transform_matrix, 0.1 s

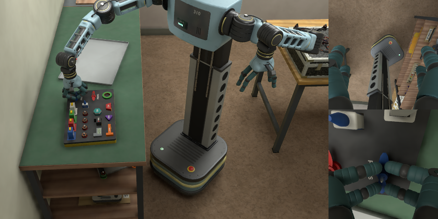R 578 -310 880, -4 8 -100, 79 -60 -8, 2, tips 19 -9 108, 19 10 110, -19 9 108, -19 -11 111. L 235 422 1173, 0 0 -100, 80 -60 0, 112, tips 19 66 131, 19 -66 131, -19 -66 131, -19 66 131. Base. Camera 1289 816 2046, -56 -45 -70, -65 76 3
right matrix: 0.609 0.792 -0.038 0.578 0.792 -0.604 0.084 -0.310 0.044 -0.081 -0.996 0.880; gripper: 0.002; thumb: 0.019 -0.009 0.108; index: 0.019 0.010 0.110; middle: -0.019 0.009 0.108; ring: -0.019 -0.011 0.111
left matrix: 0.604 0.797 -0.003 0.235 0.797 -0.604 0.000 0.422 -0.002 -0.003 -1.000 1.173; gripper: 0.112; thumb: 0.019 0.066 0.131; index: 0.019 -0.066 0.131; middle: -0.019 -0.066 0.131; ring: -0.019 0.066 0.131
base: 0.000 0.000 0.000

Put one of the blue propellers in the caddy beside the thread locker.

right matrix: 0.609 0.793 -0.037 0.578 0.792 -0.604 0.085 -0.309 0.044 -0.081 -0.996 0.879; gripper: 0.010; thumb: 0.019 -0.015 0.109; index: 0.019 0.015 0.108; middle: -0.019 0.015 0.109; ring: -0.019 -0.015 0.109
